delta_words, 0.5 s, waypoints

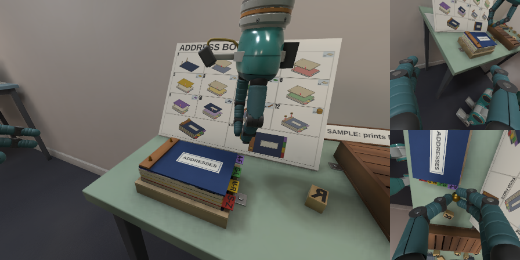R 88 118 231, 1 100 0, 17 0 98, 5, tips 0 -12 145, 12 9 146, -12 10 146. L -284 126 198, 79 44 44, 57 -26 -77, 126, tips 0 75 145, 12 -74 147, -12 -74 147. Base. Head 6 27. Camera 232, 0 45 89, 100 0 0

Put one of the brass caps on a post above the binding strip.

R left 110 up 6 away 36 tipaway 0 close 5t500508497i500494498m500493497 L right 0 tipaway 0 B500500500
